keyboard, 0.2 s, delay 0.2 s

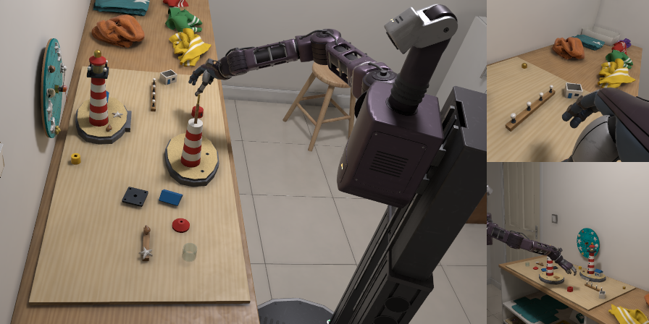R -5 897 1408, -45 88 -14, -30 0 95, 53, tips 13 6 105, 20 72 106, 5 72 105, -9 34 56, -18 33 50. Base. Camera 1032, 11 64 76, 99 -17 0

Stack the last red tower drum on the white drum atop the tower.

> d18 f25 w13 q3
